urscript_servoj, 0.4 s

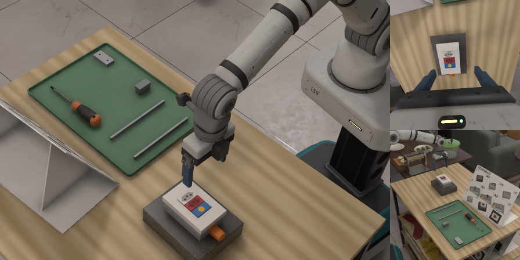R joints -8 38 76 -1 66 -89, 684 87 209, 1 -1 -100, -99 -12 0, 94. Torso joints 483. Camera 1292 722 1320, -44 -49 -75, -79 61 6
servoj([-0.1407, 0.6582, 1.3277, -0.0088, 1.1509, -1.5451])
rq_move(36)
set_torso([0.483])

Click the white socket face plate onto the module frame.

servoj([-0.1416, 0.6540, 1.3301, -0.0088, 1.1540, -1.5441])
